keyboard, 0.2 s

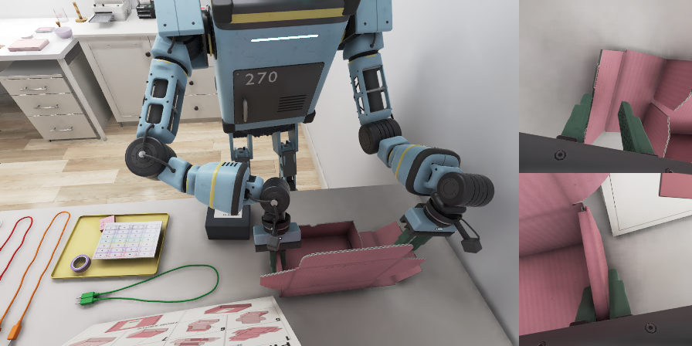R 54 670 273, 6 86 -50, -99 0 -11, 9. L 383 617 318, -18 98 -8, -98 -19 -9, 34. Base. Camera 693, 1 74 67, 100 -1 0

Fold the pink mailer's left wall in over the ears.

R> x9 L> d33 f8 w2 k3 l4 x1
